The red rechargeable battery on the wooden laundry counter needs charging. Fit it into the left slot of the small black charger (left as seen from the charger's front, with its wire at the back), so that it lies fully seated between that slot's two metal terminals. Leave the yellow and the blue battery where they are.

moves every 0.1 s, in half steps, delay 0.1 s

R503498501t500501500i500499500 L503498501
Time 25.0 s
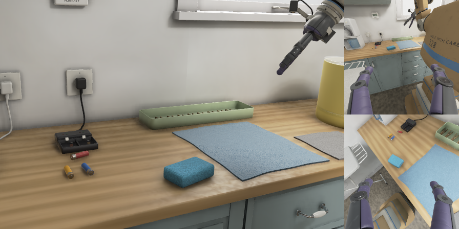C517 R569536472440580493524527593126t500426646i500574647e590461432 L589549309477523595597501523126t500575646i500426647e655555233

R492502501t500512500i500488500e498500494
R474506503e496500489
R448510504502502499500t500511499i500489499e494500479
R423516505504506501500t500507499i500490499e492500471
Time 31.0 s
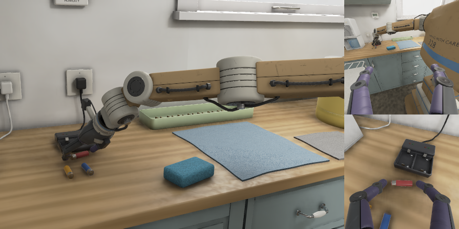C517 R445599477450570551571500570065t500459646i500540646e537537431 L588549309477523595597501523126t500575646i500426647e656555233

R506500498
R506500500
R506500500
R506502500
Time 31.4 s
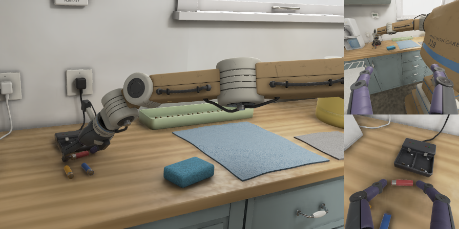C517 R445599477450570551571500570065t500459646i500540646e537538431 L588549309477523595597501523126t500575646i500426647e656555233

R506496500
hold
Ri500501501
hold
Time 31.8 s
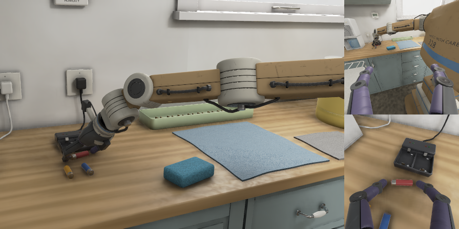C517 R446599477450570551571500570065t500459646i500541646e537538431 L588549309477523595597501523126t500575646i500426647e656555233

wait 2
Rt500505500i500495500
hold
Rt500505500
R504496499t500505500i500495500
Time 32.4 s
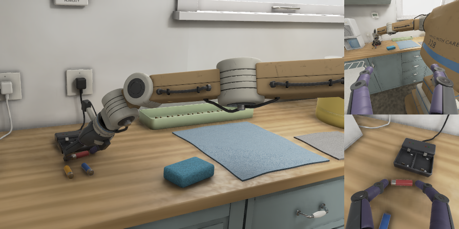C517 R446599478450570552571500570059t500463646i500538647e537538431 L588549309478523595597501523126t500575646i500426647e656555233

Rt500505500i500495500
Rt500505500i500495500
Rt500505500i500495500
Rt500505500i500495500
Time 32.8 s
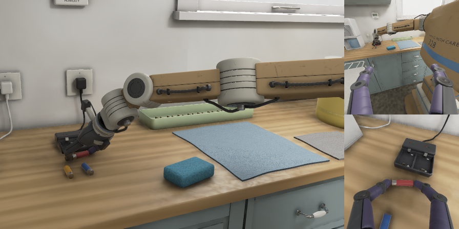C517 R445599477450570552571500570049t500468646i500534647e537538432 L588549309477523595597501523126t500575646i500426647e656555233

Rt500501500i500499500
Rt500503499i500493498
Rt500506498i500488497
Rt500509498i500485497
R506494500i500487497
R508486499t500510498i500486497
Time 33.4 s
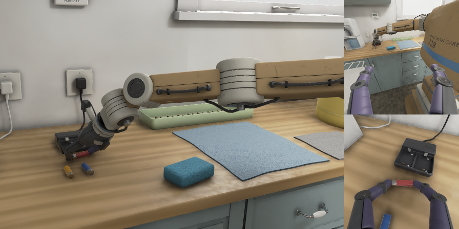C517 R445599477450570551571500570045t500470646i500532646e537538432 L588549309477523595597501523126t500575646i500426647e656555233

R514476497
R525464493
R537458491499494496500
R555464487497484486500
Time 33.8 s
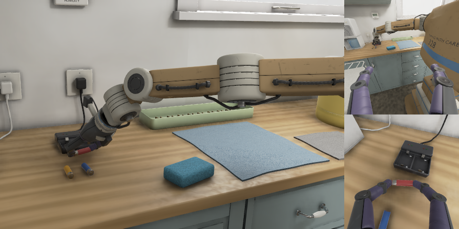C517 R447596477450570551571500570045t500470646i500532646e537534425 L588549309478523595597501523126t500575646i500426647e656555233

R565474487494476479500
R565482487491470476500
R561492486490464474500
R557498488490462472500
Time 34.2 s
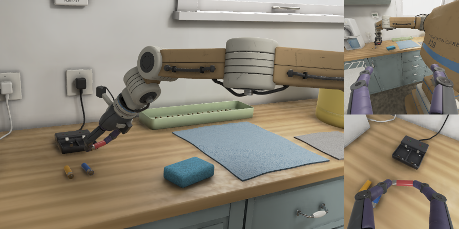C517 R459590474451577540558495581045t500470646i500532646e538525414 L589549309478523595597501523126t500575646i500426647e656555233

R558500490490460472500
R558504490489458476500
R558510490488458479500
R558514490486458479500
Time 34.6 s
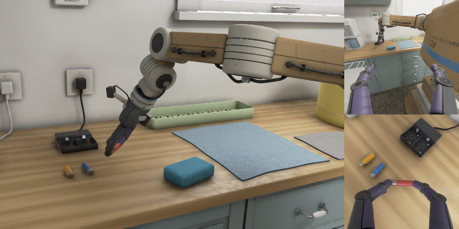C517 R470591471457588521532493594045t500470646i500532646e538521418 L588549309478523595597501523126t500575646i500426647e656555233

R556516490488462483500e499490543
R550518492489470487500e501492532
R540520492493480492500e500494519
R528518494496490495500
